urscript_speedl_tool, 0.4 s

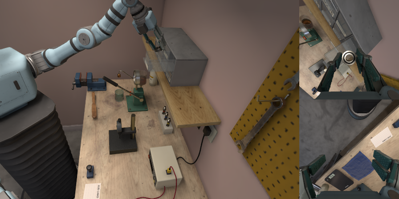R -282 701 129, 0 100 0, 56 0 83, 120. L 71 331 759, 55 82 16, 80 -47 -36, 41. Camera 928, 7 66 75, 99 -10 0

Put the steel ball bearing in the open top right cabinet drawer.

speedl(in_tool([0.000, 0.000, 0.000, 0.00, 0.00, 0.00]), a=5) # right
rq_move(0) # right
speedl(in_tool([-0.015, -0.018, 0.093, 0.09, -0.06, 0.00]), a=5) # left
rq_move(188) # left
